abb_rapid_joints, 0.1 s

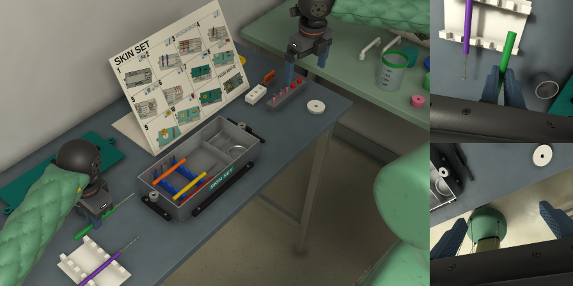R joints 100 65 -89 115 98 -97 51, 678 -353 240, 0 0 -100, 0 -100 0, 110. L joints 79 60 -80 118 -95 93 -22, 680 290 97, 0 0 -100, 98 19 0, 9. Torso joints 646. Camera -66 519 1099, 56 -43 -71, -60 -80 1
T_ROB_R: MoveAbsJ [100.3,64.7,-89.0,115.3,98.2,-97.2,51.2], vmax, fine, tool0;
T_ROB_R: g_MoveTo 110.0;
T_ROB_L: MoveAbsJ [79.1,59.6,-79.7,117.6,-94.9,93.0,-21.5], vmax, fine, tool0;
T_ROB_L: g_MoveTo 9.5;
Set_torso [646.5];

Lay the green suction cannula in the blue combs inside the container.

T_ROB_R: MoveAbsJ [100.4,64.7,-89.0,115.3,98.3,-97.3,51.2], vmax, fine, tool0;
T_ROB_L: MoveAbsJ [80.2,53.4,-80.0,117.0,-94.6,94.1,-16.0], vmax, fine, tool0;
T_ROB_L: g_MoveTo 6.6;
Set_torso [644.3];
